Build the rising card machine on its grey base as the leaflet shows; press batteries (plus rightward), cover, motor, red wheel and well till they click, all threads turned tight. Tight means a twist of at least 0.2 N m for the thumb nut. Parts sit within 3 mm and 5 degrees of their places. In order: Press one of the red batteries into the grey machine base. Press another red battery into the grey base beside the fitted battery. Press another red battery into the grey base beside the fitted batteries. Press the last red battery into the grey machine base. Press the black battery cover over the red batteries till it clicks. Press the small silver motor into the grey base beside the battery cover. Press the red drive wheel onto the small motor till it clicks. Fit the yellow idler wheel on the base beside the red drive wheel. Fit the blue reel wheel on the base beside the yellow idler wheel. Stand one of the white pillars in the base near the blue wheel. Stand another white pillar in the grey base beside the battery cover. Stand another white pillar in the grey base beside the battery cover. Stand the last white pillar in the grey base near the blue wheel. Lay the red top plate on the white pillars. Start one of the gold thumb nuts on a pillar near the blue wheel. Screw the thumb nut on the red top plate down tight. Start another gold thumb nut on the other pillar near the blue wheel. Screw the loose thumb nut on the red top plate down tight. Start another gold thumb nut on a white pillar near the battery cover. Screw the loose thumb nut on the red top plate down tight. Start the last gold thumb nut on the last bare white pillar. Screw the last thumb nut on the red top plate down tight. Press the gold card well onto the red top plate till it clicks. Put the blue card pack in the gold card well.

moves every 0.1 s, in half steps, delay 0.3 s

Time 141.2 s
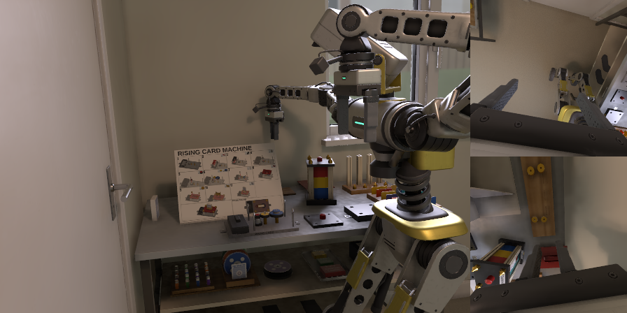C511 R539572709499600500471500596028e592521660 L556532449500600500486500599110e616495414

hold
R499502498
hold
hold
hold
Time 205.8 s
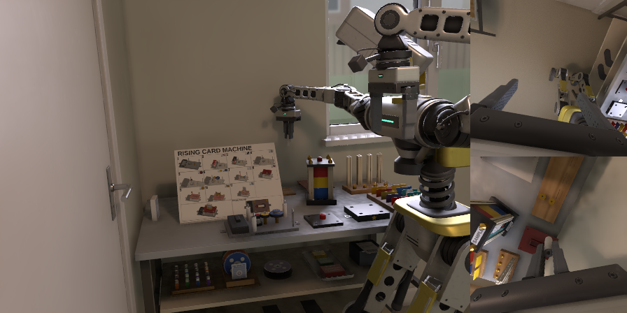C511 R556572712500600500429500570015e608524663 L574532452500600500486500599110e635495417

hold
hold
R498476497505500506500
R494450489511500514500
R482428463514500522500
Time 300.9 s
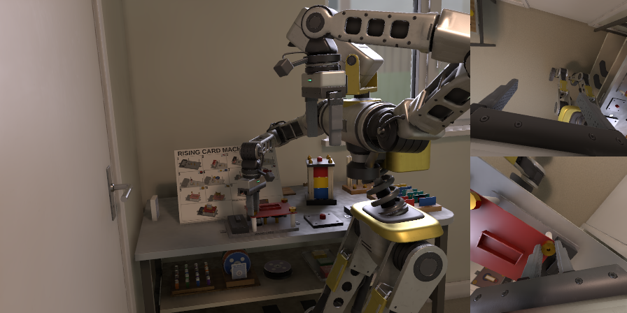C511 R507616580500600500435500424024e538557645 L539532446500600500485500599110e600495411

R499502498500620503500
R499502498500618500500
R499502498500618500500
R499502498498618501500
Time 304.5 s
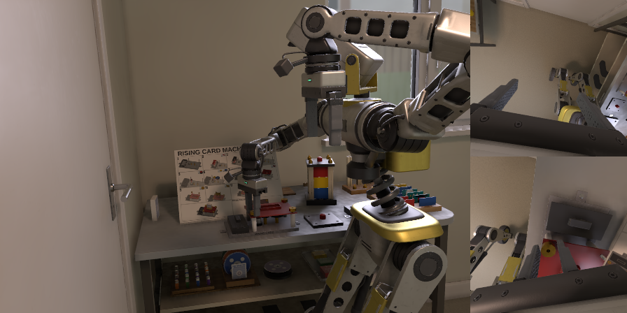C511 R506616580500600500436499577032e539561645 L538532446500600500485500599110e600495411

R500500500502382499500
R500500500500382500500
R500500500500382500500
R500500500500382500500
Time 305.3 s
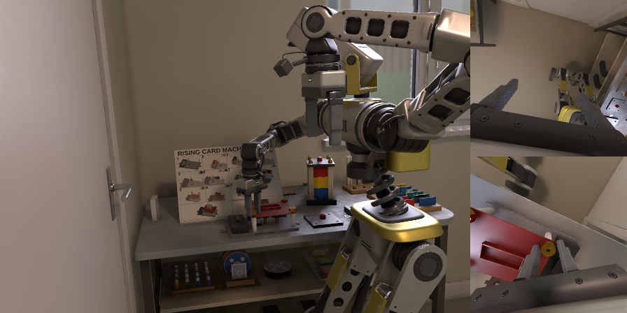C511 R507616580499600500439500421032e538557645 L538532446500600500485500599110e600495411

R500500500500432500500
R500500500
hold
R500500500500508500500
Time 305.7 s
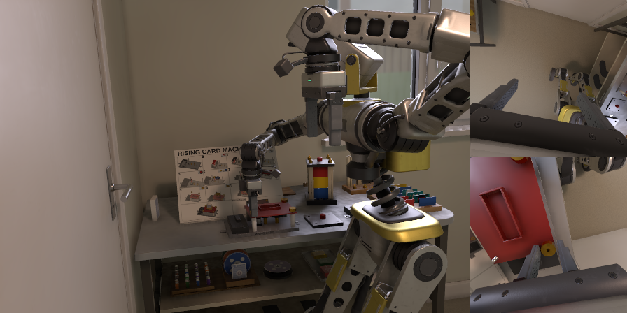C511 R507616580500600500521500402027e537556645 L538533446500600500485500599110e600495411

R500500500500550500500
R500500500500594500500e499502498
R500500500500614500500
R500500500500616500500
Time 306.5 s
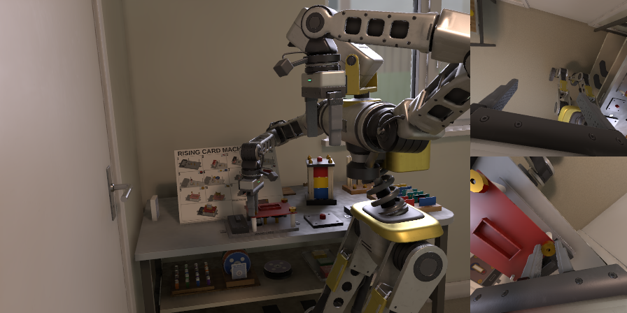C511 R507616580500600500452500412024e537557645 L538532446500600500485500599110e600495411

R499500498498618501500
R499500498500616500500
R499500498500616500500
R499500498500618503500e502504499
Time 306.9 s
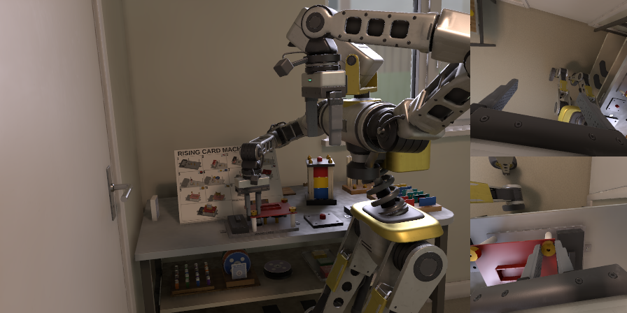C511 R507616580500600500402500482024e538559645 L538532446500600500485500599110e600495411

R499500498500618503500
R499500498498618501500
R497500500500618500500
R497500500500616500500
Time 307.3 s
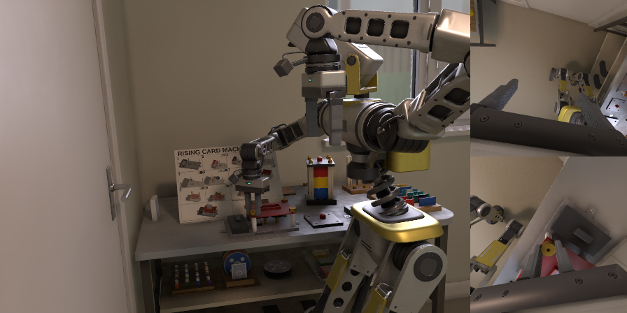C511 R507616580500600500424500565024e539561645 L538532446500600500485500599110e600495411

R497500500500616500500
R497500500501618502500
R497500500501618502500
R497500500501618502500
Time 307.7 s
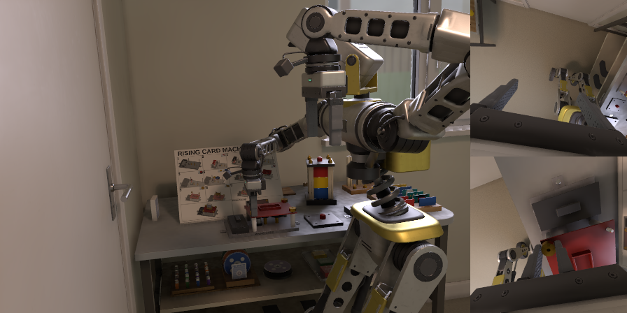C511 R507616580501600500503500600024e540563644 L539532446500600500485500599110e600495411

R497500500500618500500
R497500500500610500500
R498500501501568502500
R498500501501524502500
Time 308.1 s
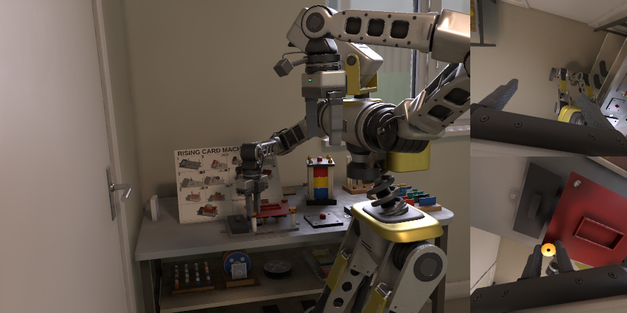C511 R507616580500600500580500560024e541566643 L539532446500600500485500599110e600495411

hold
hold
R498500501500500500510
R498500501500500500508
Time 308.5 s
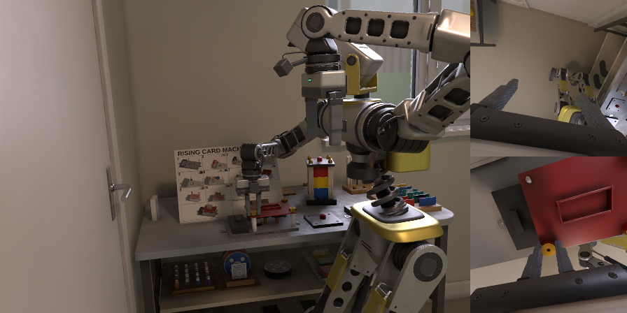C511 R507616580500600500599500512024e542569642 L538532446500600500485500599110e600495411

hold
hold
R500500500500490500500
R500500500500450500500
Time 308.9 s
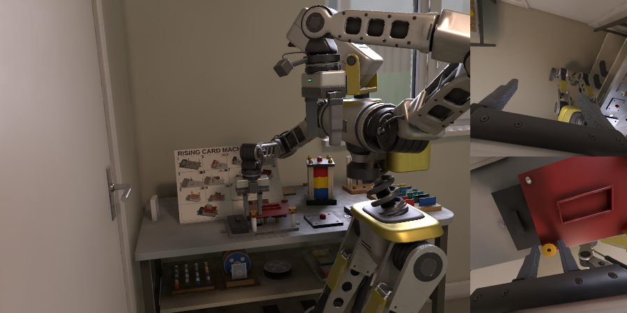C511 R507616580500600500599500511033e542569642 L538532446500600500485500599110e600495411

R500500500500406500500
R502500499500386500500
R502498499500384500500
R500500500500384500500
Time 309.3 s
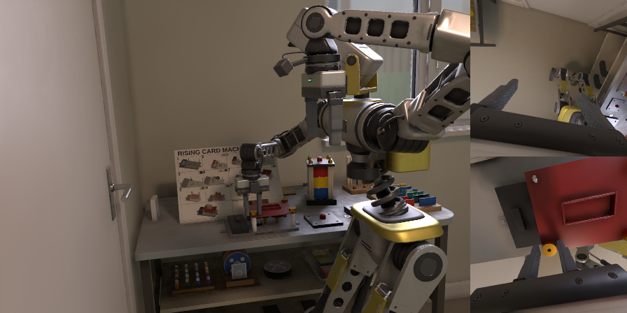C511 R506616580500600500596500527032e542568643 L538532446500600500485500599110e600495411

R500500500500382500500
R500500500500382500500
R500500500500382500500
R500500500500384500500
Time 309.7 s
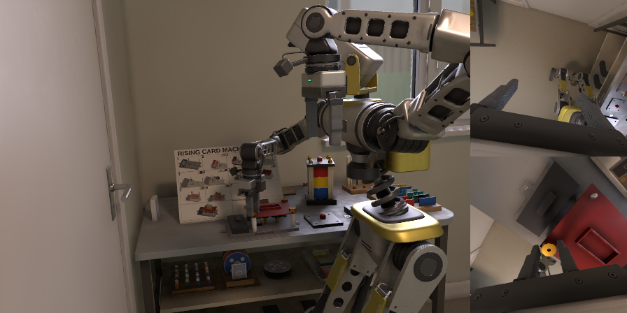C511 R507616580500600500541500591032e540565644 L538532446500600500485500599110e600495411

R500500500500384500500
R500500500500382500500
R500500500502382499500
R500500500500384500500
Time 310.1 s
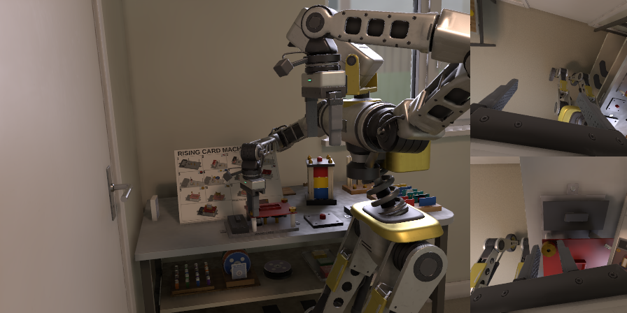C511 R507616580500600500454500589032e539562644 L538532446500600500485500599110e600495411

R500500500500384500500
R500500500500382500500
R500500500500382500500
R500500500502382499500
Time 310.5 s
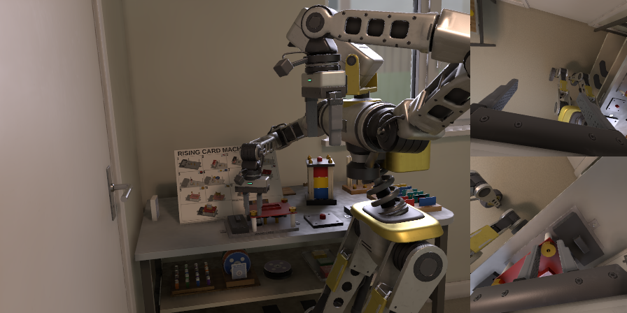C511 R507616580500600500402500520032e539560645 L538533446500600500485500599110e600495411

R500500500502382499500
R500500500500384500500e494484502
R500500500500384500500
R500498500500382500500
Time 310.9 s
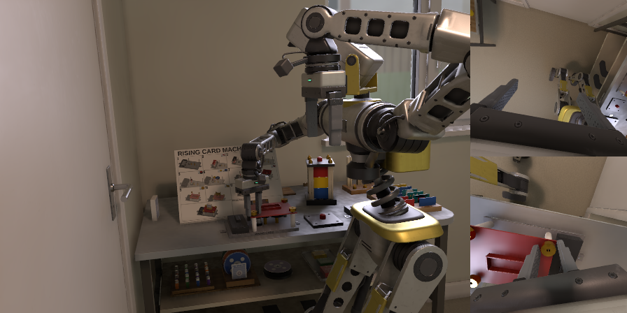C511 R507616580500600500423500436032e538558645 L538532446500600500485500599110e600495411

R500500500500390500468
R500500500500432500500
hold
hold
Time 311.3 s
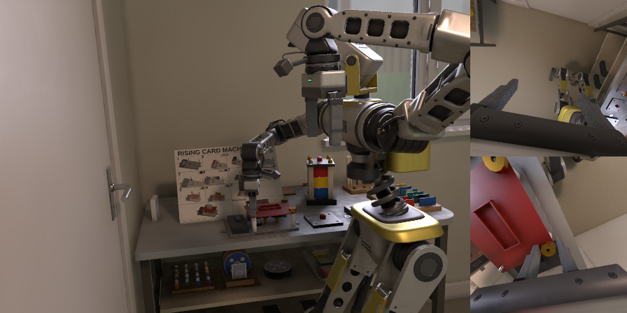C511 R507616580500600500501500400032e537555646 L538532446500600500485500599110e600495411

R500500500502508499500
R500500500500550500500
R500500500500594500500
R500500500500614500500
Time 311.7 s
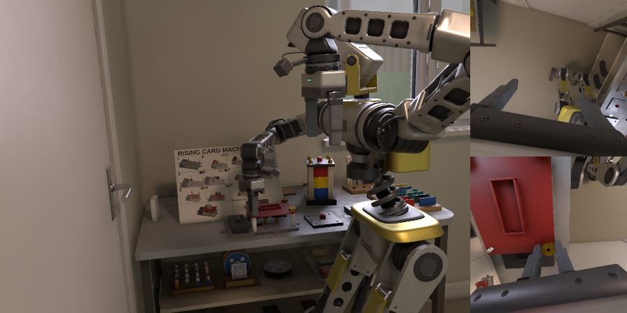C511 R507616580499600500531500405025e537555646 L538532446500600500485500599110e600495411

R500500500500616500500
R500500500500616500500
R499500498500618500500
R499500498498618501500
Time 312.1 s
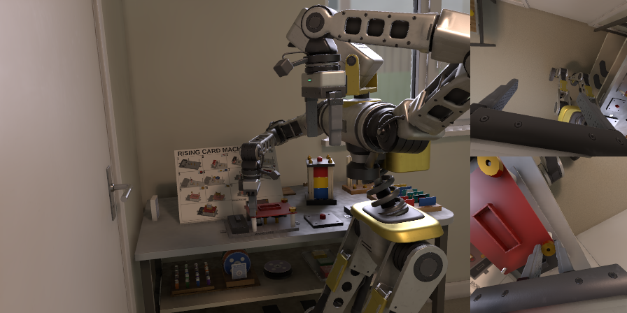C511 R507616580500600500473500404024e537556645 L538532446500600500485500599110e600495411

R499500498498618501500
R499500498500618500500
R499500498500616500500
R499500498498616501500
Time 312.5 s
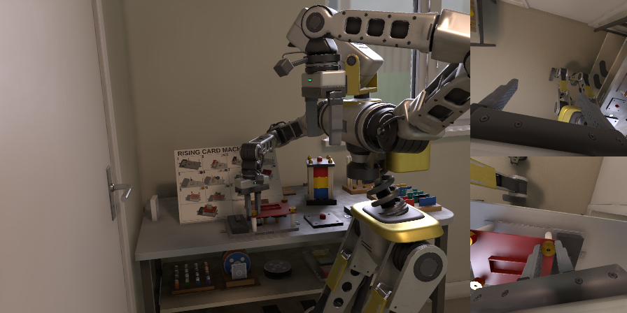C511 R507616580500600500408500461024e538558645 L539532446500600500485500599110e600495411

R499500498500618503500
R499500498501618502500e500506497
R497500500500618500500
R497500500498618501500
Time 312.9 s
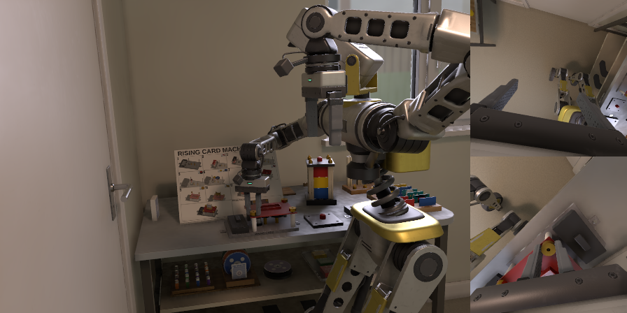C511 R507616580500600500412500547024e539560645 L539532446500600500485500599110e600495411

R497500500500618503500
R497500500501616502500
R497500500500616500500
R497500500500618500500
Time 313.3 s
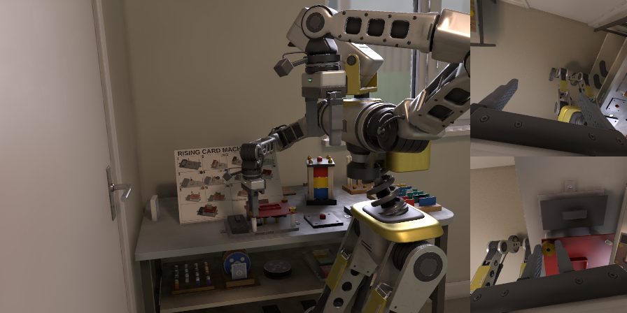C511 R507616580500600500481500598024e540562645 L539532446500600500485500599110e600495411

R497500500500618500500
R497500500501618502500
R497500500501610502500
R498500501500568500500
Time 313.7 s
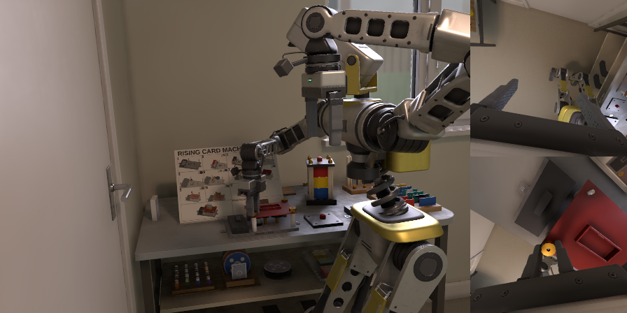C511 R507616580500600500565500576024e541565644 L539532446500600500485500599110e600495411

R498500501500524500500
hold
hold
R498500501500500500510
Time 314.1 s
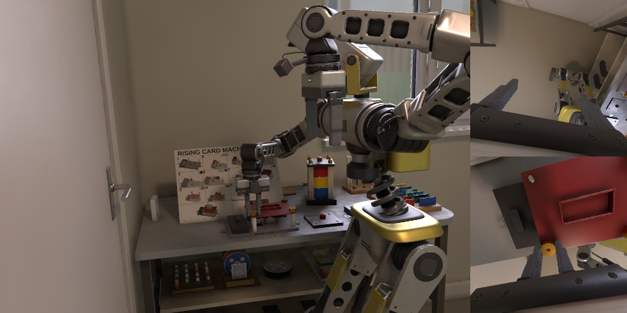C511 R507616580500600500599500513024e542568642 L538532446500600500485500599110e600495411

R498500501500500500508
hold
hold
R500500500500490500500
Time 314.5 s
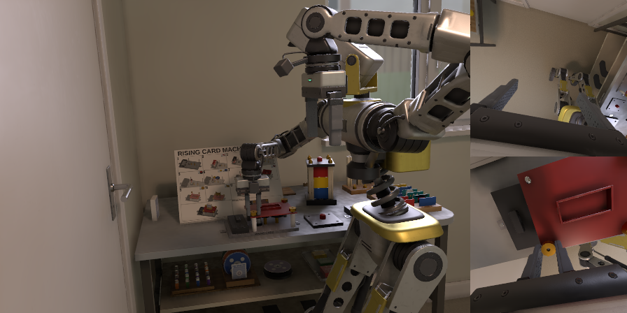C511 R507616580500600500599500511030e542568643 L539532446500600500485500599110e600495411

R500500500500450500500
R500500500500406500500
R502500499500386500500
R502500499500384500500
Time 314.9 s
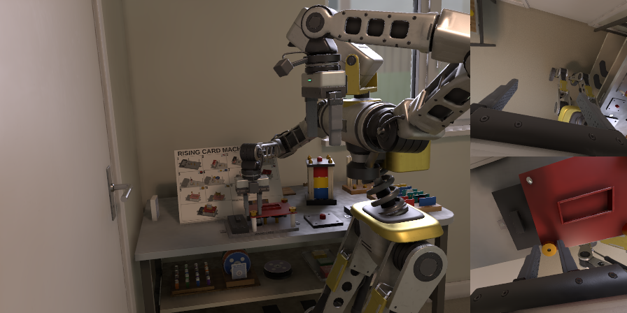C511 R507616580500600500599500514032e542568643 L538532446500600500485500599110e600495411

R500500500500384500500
R500500500500382500500
R500500500500382500500
R500500500500382500500
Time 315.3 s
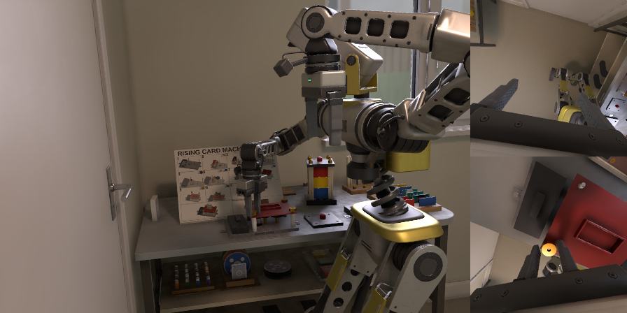C511 R507616580500600500560500580032e541565643 L538532446500600500485500599110e600495411

R500500500500384500500
R500500500500384500500
R500498500500382500500
R500500500500382500500
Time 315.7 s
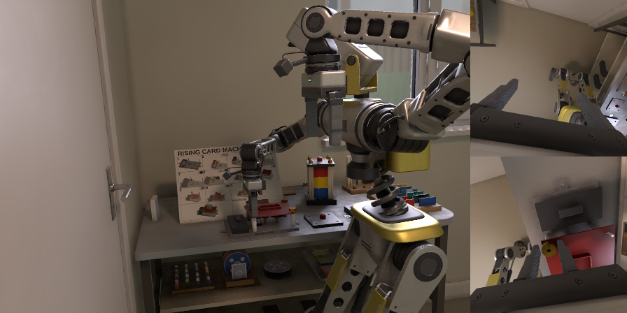C511 R507616580500600500475500597032e540562644 L538532446500600500485500599110e600495411

R500500500500384500500
R500500500500384500500
R500500500500382500500
R500500500500382500500
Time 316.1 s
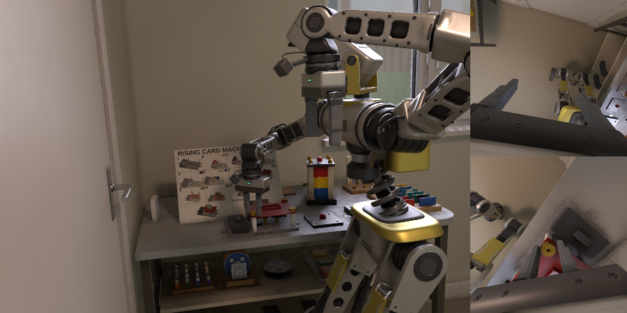C511 R507616580500600500409500541032e539560645 L538532446500600500485500599110e600495411

R500500500502382499500
R500500500502382499500
R500500500500384500500e494484502
R500500500500384500500
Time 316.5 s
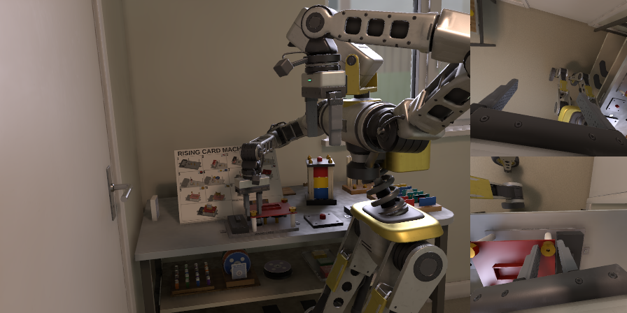C511 R507616580500600500411500455032e538558645 L538532446500600500485500599110e600495411

R500500500500382500500
R500500500500390500468
R498500501500432500500
R500500500
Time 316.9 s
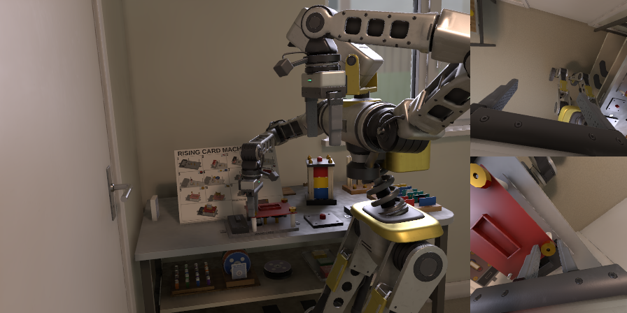C511 R507616580500600500479500402032e537556645 L538533446500600500485500599110e600495411

hold
R500500500500508500500
R500500500500550500500
R500500500500594500500
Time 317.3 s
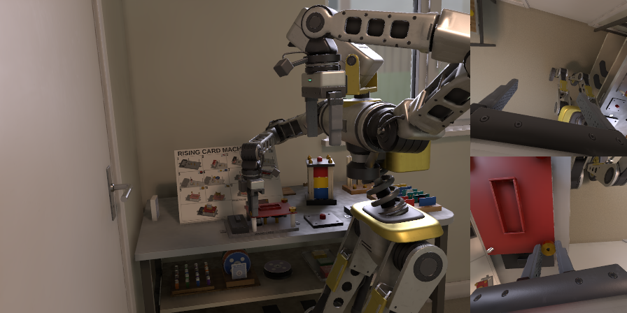C511 R507616580500600500531500405025e537555646 L538532446500600500485500599110e600495411

R500500500500614500500
R500500500500616500500
R502500499500616500500
R500500497500618500500
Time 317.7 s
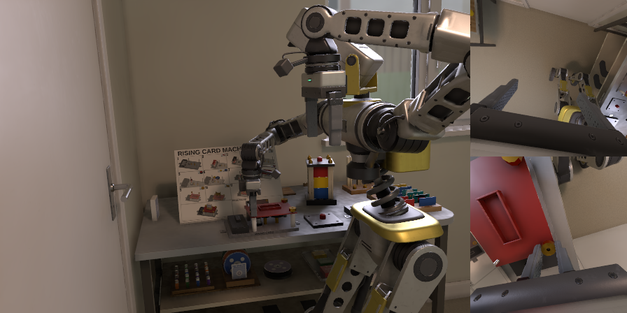C511 R507616580500600500494500400025e537556645 L538532446500600500485500599110e600495411

R500500497500618500500
R500500497498618501500
R499500498498616501500
R499500498498616501500
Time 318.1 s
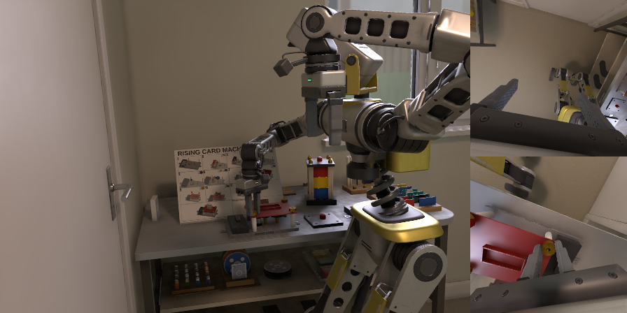C511 R507616580500600501419500441025e538558645 L538532446500600500485500599110e600495411

R498500497498618501500
R498500497498618501500e502504499
R498500497500618503500
R496500498500618503500
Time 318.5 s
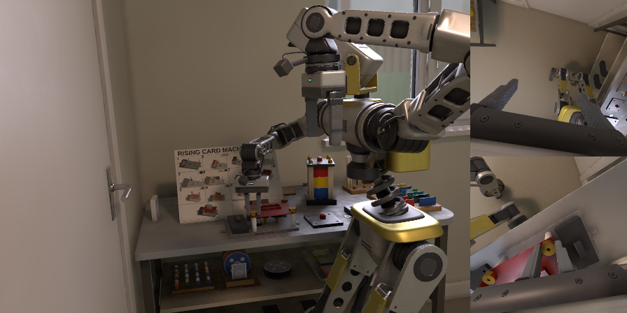C511 R507616580500600500403500526025e539560645 L539532446500600500485500599110e600495411

R496500498500616503500
R496500498500616503500
R497500500501618502500
R497500500500618500500
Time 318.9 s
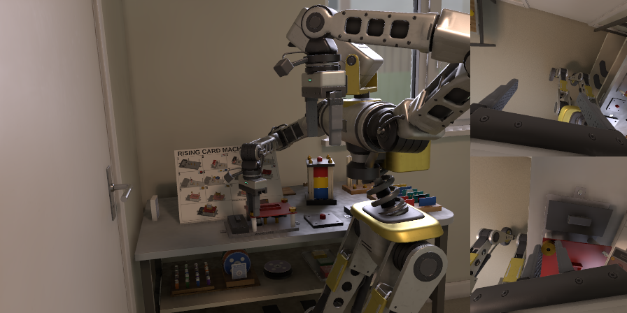C511 R507616580501600500460500592025e539561645 L539532446500600500485500599110e600495411

R497500500501618502500
R497500500501618502500
R497500500500618500500
R497500500500610500500
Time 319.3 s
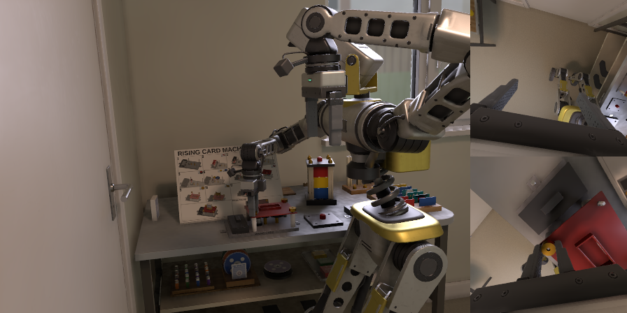C511 R507616580500600500546500589025e541564644 L539532446500600500485500599110e600495411

R497500500500570500500e502504499
hold
hold
hold
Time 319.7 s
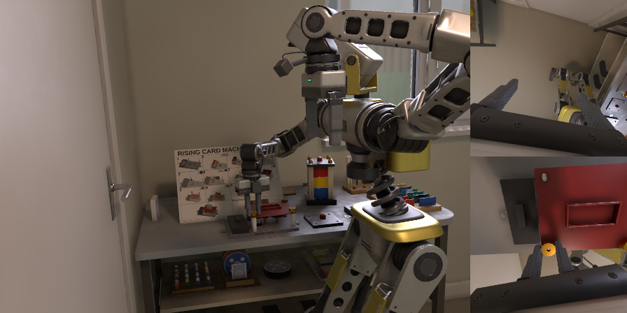C511 R507616580500600500597500523024e542568643 L538532446500600500485500599110e600495411

R498500501501504502510
R498500501501502502509
R500500500
hold
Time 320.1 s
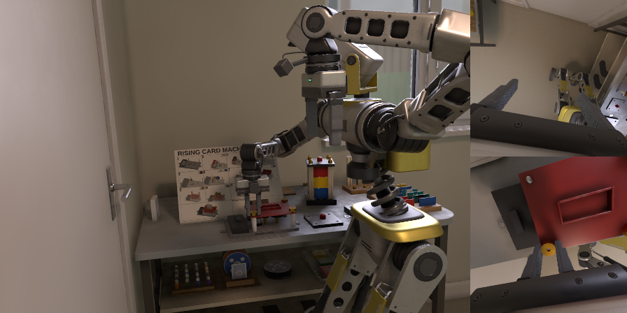C511 R507616580500600500599500513024e542568643 L539532446500600500485500599110e600495411

R500488500
R500466500
R500436500497490500500
R500406503496476498500
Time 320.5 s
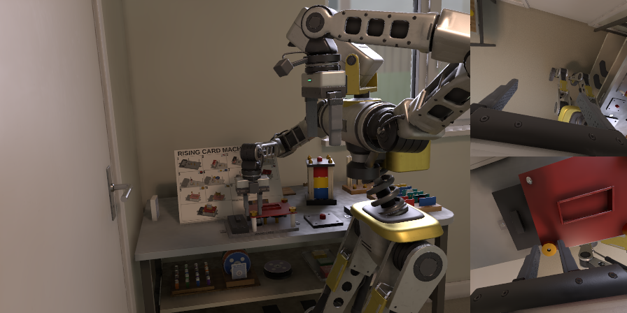C511 R507616580500600501599500512033e542568643 L538532446500600500485500599110e600495411

R502388509498464497500e474440512
R502382513496460498500e479422518
R506380521493460500504e498420524
R507382530491460504500
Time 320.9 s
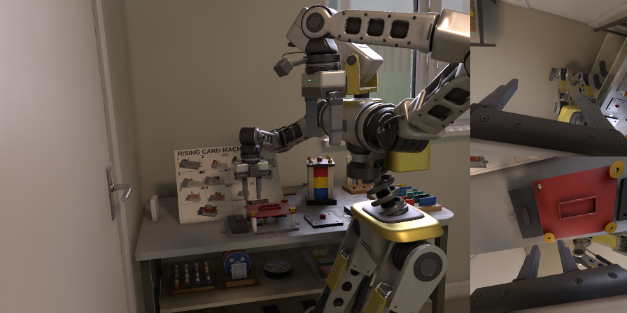C511 R507600581500600499597500524033e539563643 L538532446500600500485500599110e600495411

R510396550490460507500
R513418578492460506500
R517446595495460506500
R519476598499464506500e646398530
